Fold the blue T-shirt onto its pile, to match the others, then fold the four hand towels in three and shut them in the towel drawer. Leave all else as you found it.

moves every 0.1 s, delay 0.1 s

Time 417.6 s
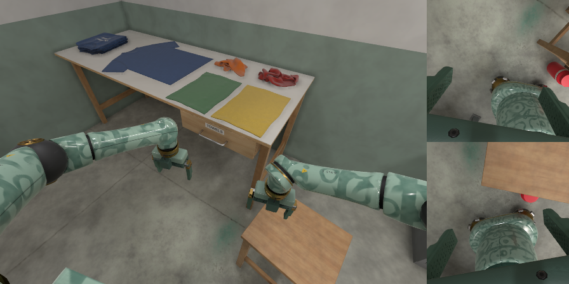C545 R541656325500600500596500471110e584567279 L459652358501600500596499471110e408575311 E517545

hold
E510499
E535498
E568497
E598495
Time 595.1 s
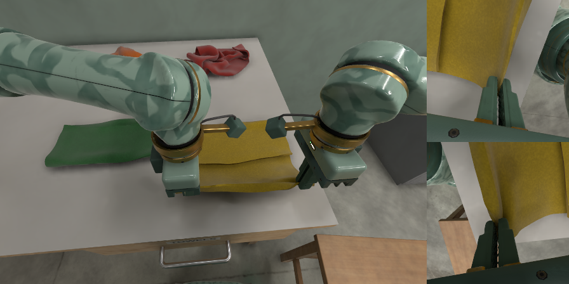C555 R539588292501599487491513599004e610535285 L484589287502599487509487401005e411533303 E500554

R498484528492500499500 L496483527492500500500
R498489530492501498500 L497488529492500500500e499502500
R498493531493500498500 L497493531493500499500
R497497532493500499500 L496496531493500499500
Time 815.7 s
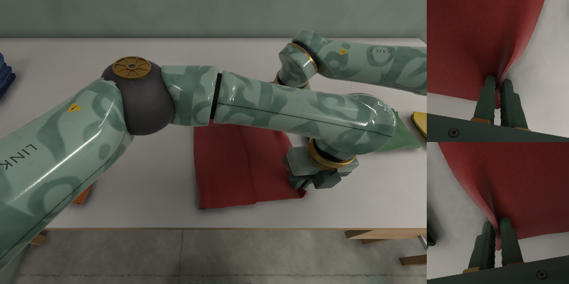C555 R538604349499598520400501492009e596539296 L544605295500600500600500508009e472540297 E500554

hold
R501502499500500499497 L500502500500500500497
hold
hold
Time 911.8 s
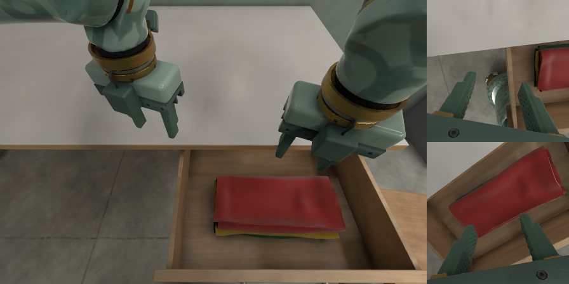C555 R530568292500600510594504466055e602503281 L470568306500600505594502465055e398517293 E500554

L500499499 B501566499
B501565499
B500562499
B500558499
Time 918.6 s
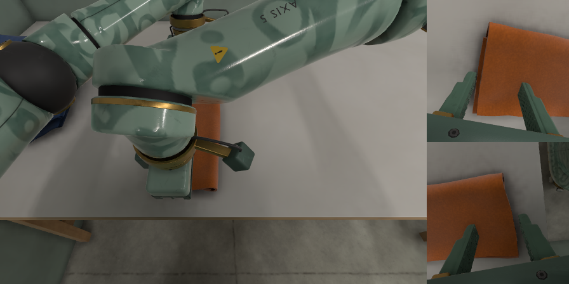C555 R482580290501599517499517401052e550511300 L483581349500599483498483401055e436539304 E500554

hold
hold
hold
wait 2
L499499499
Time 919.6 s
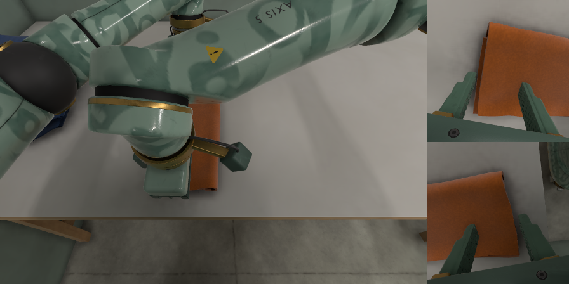C555 R482580290501599517498517401052e549511300 L483581349500599483498483402055e436540304 E500554

R500504502 L500505499
R500508503 L500508498
R500510503 L500510498
R500511501 L500511499
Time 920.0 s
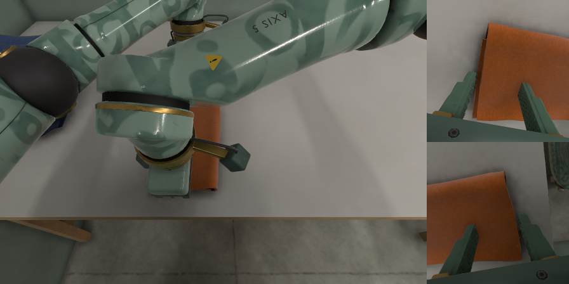C555 R482583292501599517498517401052e549512301 L483584348500599483498483402055e436541304 E500554

R500511500 L500511499
R500510499 L500509499
R500507499 L500507499
L500504500500500500497
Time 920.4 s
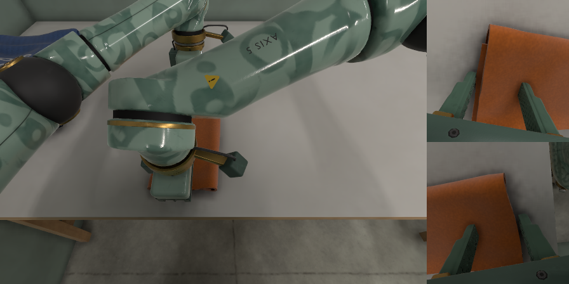C555 R482588292501599517498517401052e549515302 L483588348500599483498483401055e436544304 E500554

hold
hold
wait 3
R500501500500500500493 L500502499500500500493
hold
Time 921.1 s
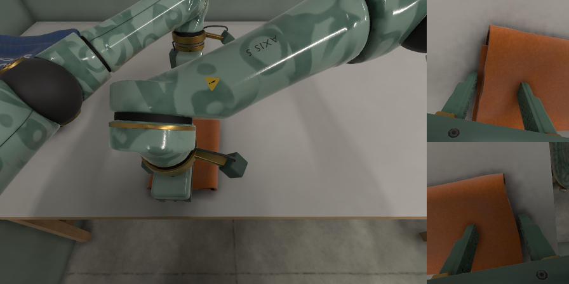C555 R482588292501599517498517401052e549515302 L483588349500599483498483401052e436545304 E500554

R500501500500500500493
L499502499500500501493
R501501499499500500493
L500502499500500500493
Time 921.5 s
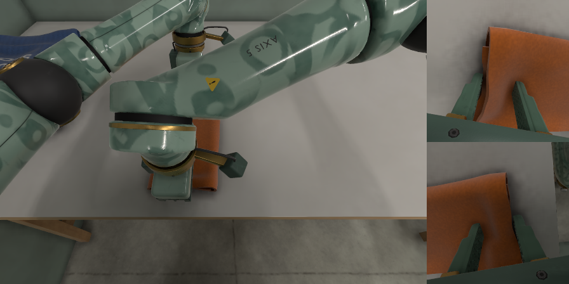C555 R482588292500598518498518402034e549515302 L483588348499599484498483401039e435545304 E500554

R500502499499500500493
L499502500500500500493
R501502499500500500493
L499503501500500500493
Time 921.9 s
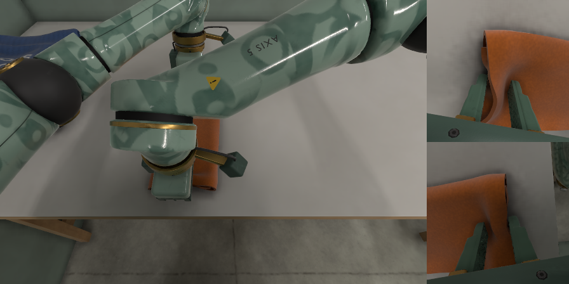C555 R482588293500598517498517402023e549515302 L483588348500599483498483401027e435545304 E500554

R501502500499500499493
L499503502501500501493
R500503499499500500493
L499503502501499500493
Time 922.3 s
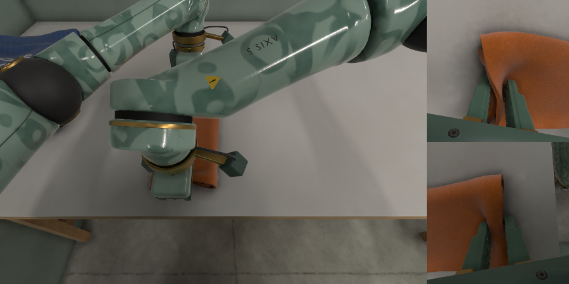C555 R482587293500598518498518402016e549515302 L483588348500598483497483402018e436545304 E500554

R501503498499500500494
hold
R501503498498500499494 L499503502501500501500
R501503499 L499504501501500501494
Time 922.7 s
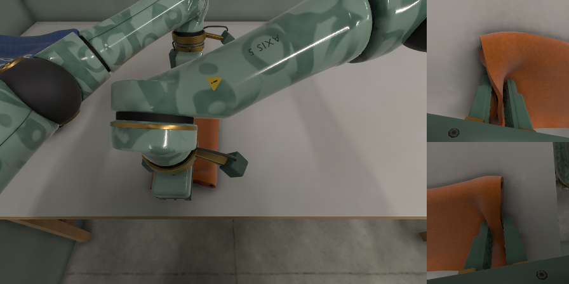C555 R482587293500598518498518402015e549515302 L483588348500598482497482402016e435545304 E500554

L499504500
R501503500499500500500 L499503500501499500492
L499504500
R501503500 L499504500
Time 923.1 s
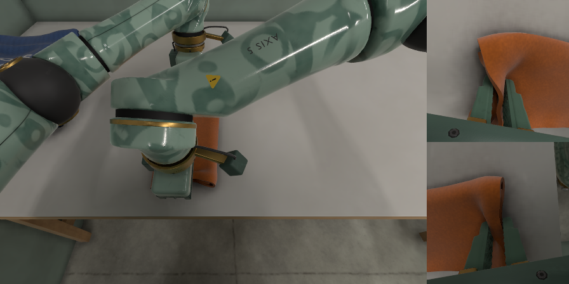C555 R482587293500598518497518402015e549515302 L483588347500598482497482402013e435545304 E500554

L499504500501500501500
hold
hold
R500494501498500500490 L499494500502499500500
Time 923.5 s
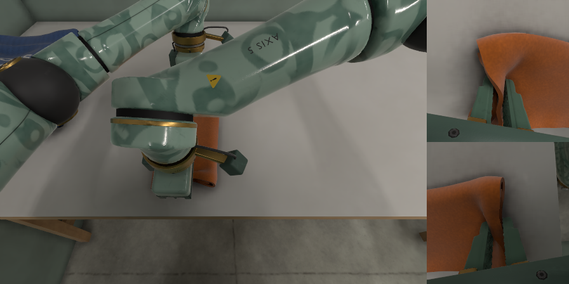C555 R482587293500598518498518402015e549515302 L483588347500598482497482402013e435545304 E500554

R501483501496499500500 L499484499504499500500
R505472499495495500494 L499473497505495501500
R510466498495490499494 L498466495505490501500
R518467497496487499494 L496465494504487500500e487480499
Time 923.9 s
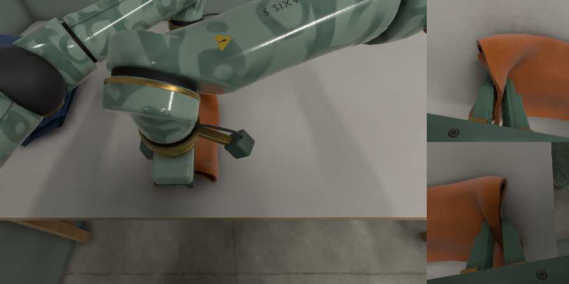C555 R484579293499599513502513401012e552512301 L483580346500599488502488401012e431541304 E500554

R524472497496486499500 L494471494503486500500
R525482497497486499500 L495481493502485500500
R523491498498485499500 L495490491502484500500
R522496498499485499500 L495495490502484500500
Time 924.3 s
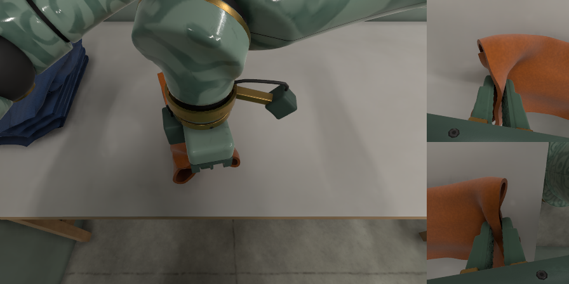C555 R493569293498600508523509403013e563505298 L481570343502600492522492403012e425534304 E500554

R522497498499485498500 L496496489501484500500
R523497498499485498500 L497496487501484500500
R522497498499485498500 L497496486501484500500
R522497498499486498500 L497497485501484500500
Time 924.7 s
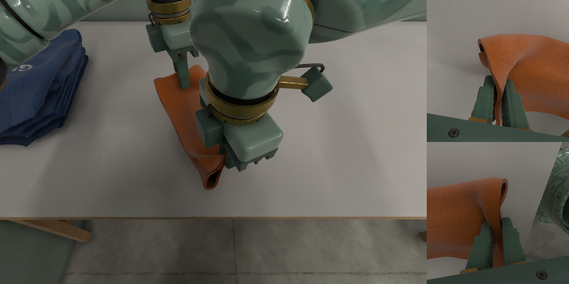C555 R503568292498600507545507411013e574504296 L479569338503600495544494410011e419531302 E500554

R522498499499486498500 L497497484501484500500
R521498499499485498500 L497498483501484500500
R520498498499485498500 L498497483501484499500
R518499498500485499500 L498498482501485499500
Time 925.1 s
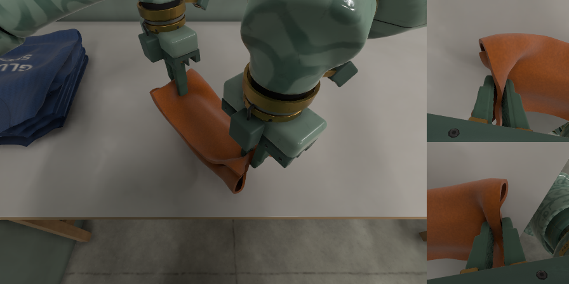C555 R512567292499600506563505423013e583503293 L478568331504600498563496422011e413528301 E500554

R517499499500485499500 L498498482501485500500
R516499499500485498500 L498499481501484501500
R515499499500486498500 L499499481501484500500e491494496
R513500499500486498500 L499499479501484500500
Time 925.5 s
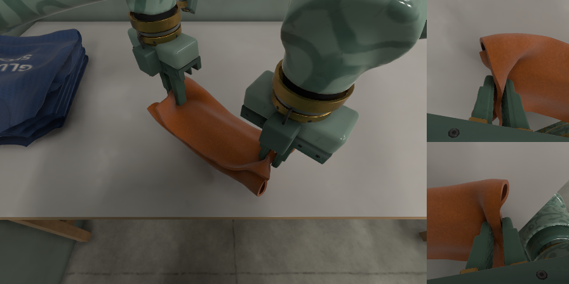C555 R519567292500600506579504439013e590503289 L478568324505600501578497438011e408524299 E500554

R512500499500485498500 L499500478501484500500
R512500499500485499500 L500500476501484501500
R511500499500485499500 L501500475501484501500
R510501500500485499500 L502500474501484500500
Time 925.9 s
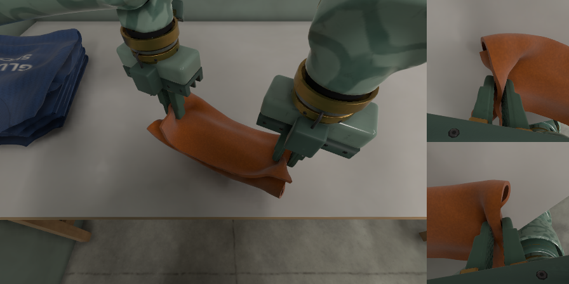C555 R524567292500600506591503458013e595503286 L478568314503600504590499457011e405521297 E500554

R509501500501486499500 L502500473500484500500
R509501500501486499500 L502500472500484500500
R509500499501485498500 L502500471501484500500
R509500499501485498500 L502500472501485500500e503487497
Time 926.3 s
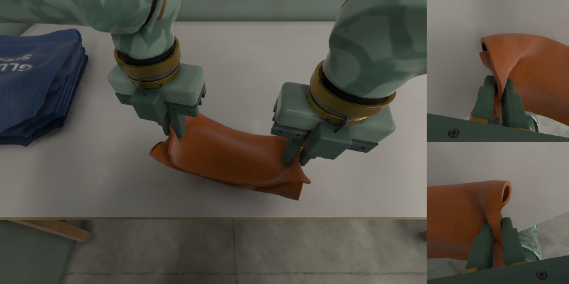C555 R528568292500600507598502479013e599504283 L479568303502600506598499478011e405515295 E500554

R509501499500486499500 L502501473500485501500e506489499
R508501500500489499500 L502501478500488500500e506488498
R506500500500492499500 L501500484500491500500e504491498
L499499492500495500500e502496499
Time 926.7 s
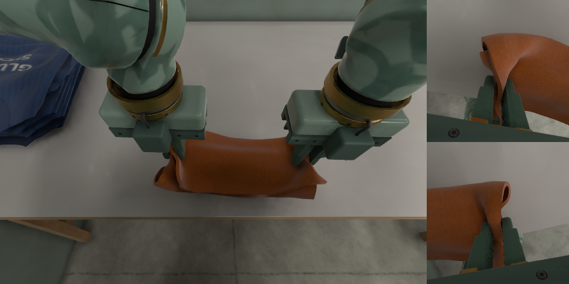C555 R532568292500600508600500498013e603504281 L479568292500600508600500497011e407509294 E500554

R501499499500498500500 L500499497e501496499
Le501499500
hold
hold
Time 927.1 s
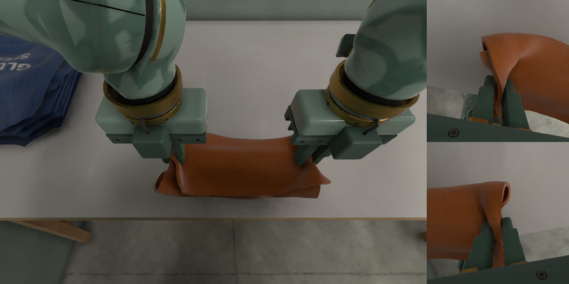C555 R532567291500600508600500501013e604504280 L480568291500600508600500500011e407507293 E500554

hold
R500500499
L499500500
hold
hold
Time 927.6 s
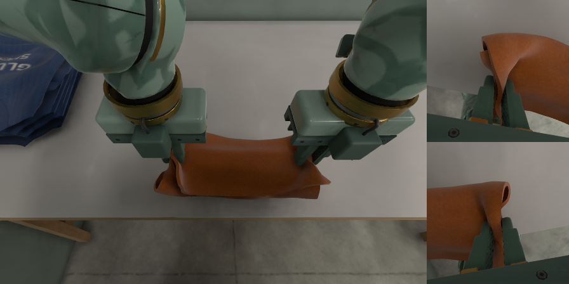C555 R532567291500600508600500501013e604504280 L480568291500600508600500500011e407507293 E500554

hold
B500499500
B498495500
B496490500
B495484500
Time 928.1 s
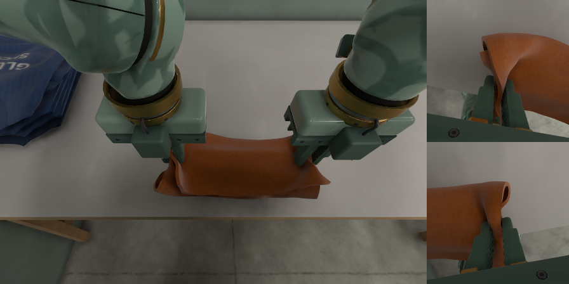C555 R532567291500600508600500501013e603504280 L480568291501600508600500500011e407507294 E500554

B493478500
B491473500
B489468500
B488464500
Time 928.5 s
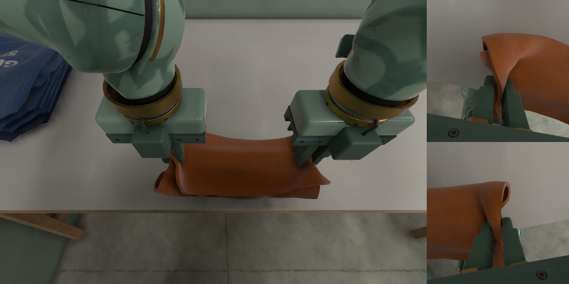C555 R532567291500600508600500501013e602504281 L480568291500600508600500500011e406507294 E500554

B486459499
B485455499
B484452500
B483449500
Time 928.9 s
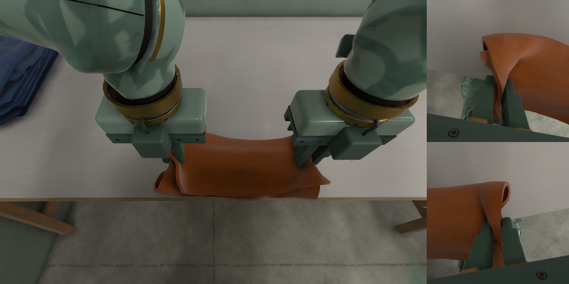C555 R532567291500600508600500501013e601504281 L480568291500600508600500500011e405507294 E500554

B482447500
L500500499 B481445499
B481444499
B481444500
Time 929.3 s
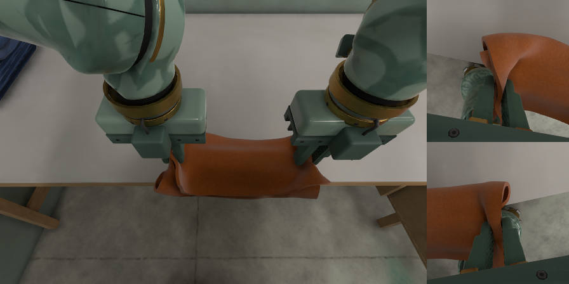C555 R532567291500600508600500501013e601504281 L479568291500600508600500499011e404507294 E500554

B481443500
B481443500
B481445499
B482447499
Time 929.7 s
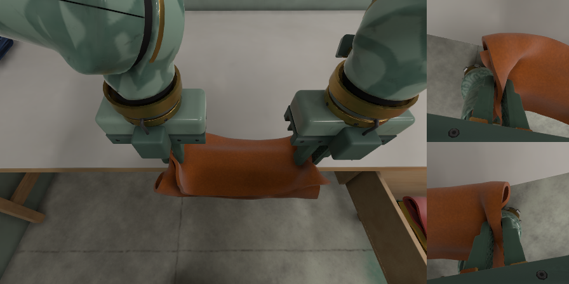C555 R532567291500600508600500501013e600504281 L479568291500600508600500500011e404507294 E500554

B483449500
B484452500
B485455500
B486459499
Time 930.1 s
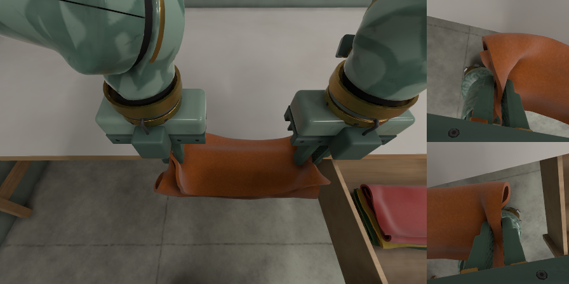C555 R532567291500600508600500501013e601504281 L479568291500600508600500500011e405507294 E500554

B487463499
B489468500
B491473500
B492478500
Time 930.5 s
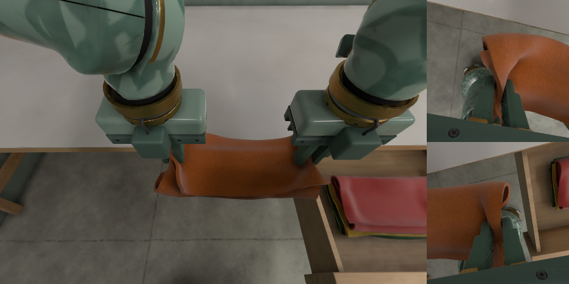C555 R532567291500600508600500501013e602504281 L479568291500600508600500500011e405507294 E500554

B494483500
B496489500
B498494500
B500495500
